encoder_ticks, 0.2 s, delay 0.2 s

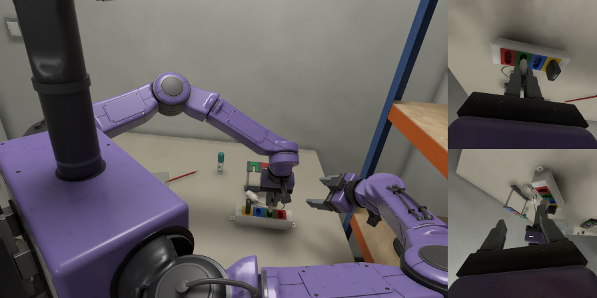R joints 103 46 62 83 -10 -47 -99, 620 -124 964, 23 79 -57, -87 -10 -49, 70. L joints 109 -4 50 68 89 78 -98, 577 -1 876, 19 18 -97, -66 75 1, 13. Torso joints 721. Base. Camera -55 -405 1468, 62 62 -49, 73 -68 6
3224,2576,2753,2995,1935,1510,923,70,3291,2002,2619,2823,3060,2937,936,13,721,0,0,2048

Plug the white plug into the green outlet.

3224,2576,2753,2995,1935,1510,922,70,3264,1996,2612,2815,3049,2917,949,0,721,0,0,2048
